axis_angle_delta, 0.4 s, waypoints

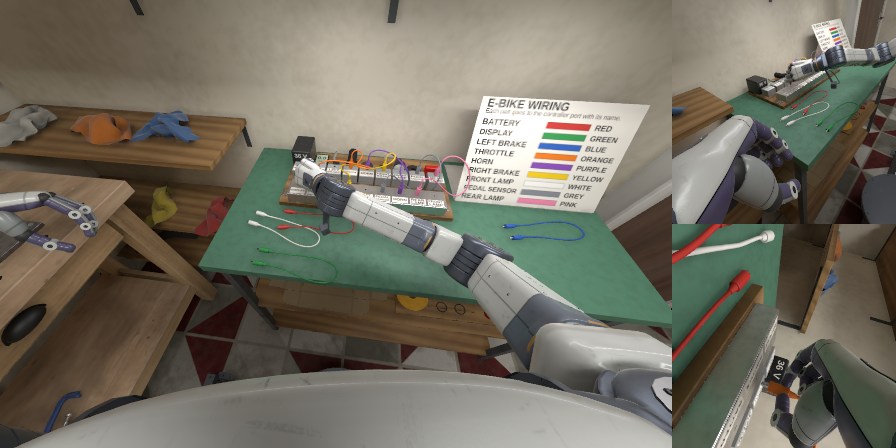R 669 29 90, 86 -27 -43, 32 95 4, 0, tips 18 35 106, 19 56 108, 7 45 63, -10 43 56, -22 42 51. L 391 479 183, -25 -49 -84, -75 64 -15, 24, tips 15 -28 124, 21 -66 125, 4 -66 125, -12 -67 122, -27 -69 109. Base. Camera 125 -3 537, 61 -3 -79, -5 -100 0

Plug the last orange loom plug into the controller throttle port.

right position: 0.0 -0.1 -0.9; rotation: 0.97 -0.25 0.01 3.0; gripper: 0.0; thumb: 0.2 1.8 -1.1; index: 0.4 -1.8 -1.2; middle: 0.0 0.0 0.0; ring: 0.0 -0.1 0.0; little: 0.0 0.0 0.0
left position: 0.0 0.0 0.0; rotation: 0.77 -0.14 0.63 0.6; gripper: 2.3; thumb: 0.0 0.0 0.0; index: 0.0 0.0 -0.1; middle: 0.0 0.1 0.0; ring: 0.0 0.0 0.0; little: 0.0 0.0 0.0
base: 0.0 0.0 0.0
